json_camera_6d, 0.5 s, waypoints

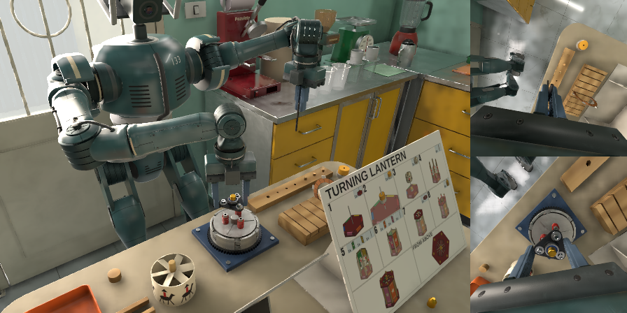R -11 106 834, 0 86 51, 99 -7 11, 57. L 191 -147 1028, -1 86 51, 69 37 -62, 5. Base. Camera 1456, 1 -86 -51
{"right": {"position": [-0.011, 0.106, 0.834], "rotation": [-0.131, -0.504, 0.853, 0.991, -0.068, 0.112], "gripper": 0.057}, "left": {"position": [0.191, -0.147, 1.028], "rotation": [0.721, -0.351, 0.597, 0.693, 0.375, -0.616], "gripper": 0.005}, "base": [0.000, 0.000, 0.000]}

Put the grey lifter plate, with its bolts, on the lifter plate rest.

{"right": {"position": [-0.090, 0.113, 0.794], "rotation": [-0.131, -0.506, 0.853, 0.991, -0.068, 0.112], "gripper": 0.045}, "left": {"position": [0.190, -0.147, 1.028], "rotation": [0.721, -0.352, 0.597, 0.693, 0.375, -0.616], "gripper": 0.000}, "base": [0.000, 0.000, 0.000]}
